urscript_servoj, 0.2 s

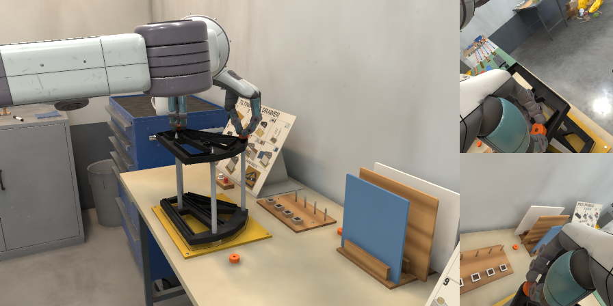R joints 119 20 -92 89 60 -108 115, 807 -20 284, 1 -1 -100, 62 -78 1, 0, tips 20 50 151, 33 69 153, 8 70 154. L joints 91 44 -52 95 107 -92 -57, 681 163 275, 0 -1 -100, 28 96 -1, 13, tips 23 -42 153, 35 -77 154, 7 -73 153. Torso joints 465. Base. Camera 330 -981 547, 40 87 -30, 91 -42 -1
servoj([2.0755, 0.3508, -1.5976, 1.5607, 1.0520, -1.8826, 2.0120]) # right
rq_move(255) # right
set_thumb([0.020, 0.050, 0.151]) # right
set_index([0.033, 0.069, 0.153]) # right
set_middle([0.008, 0.070, 0.154]) # right
servoj([1.5878, 0.7730, -0.9111, 1.6656, 1.8736, -1.6052, -0.9883]) # left
rq_move(228) # left
set_thumb([0.023, -0.042, 0.153]) # left
set_index([0.035, -0.077, 0.154]) # left
set_middle([0.007, -0.073, 0.153]) # left
set_torso([0.465])
set_base([0.000, 0.000, 0.0000])

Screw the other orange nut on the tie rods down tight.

servoj([2.0757, 0.3504, -1.5977, 1.5592, 1.0531, -1.8815, 2.0093]) # right
rq_move(232) # right
set_thumb([0.022, 0.040, 0.152]) # right
set_index([0.034, 0.078, 0.154]) # right
set_middle([0.009, 0.079, 0.154]) # right
servoj([1.5896, 0.7696, -0.9126, 1.6612, 1.8771, -1.6130, -0.9995]) # left
rq_move(227) # left
set_thumb([0.023, -0.041, 0.153]) # left
set_index([0.035, -0.078, 0.154]) # left
set_middle([0.008, -0.074, 0.153]) # left
set_base([0.000, 0.000, -0.0001])
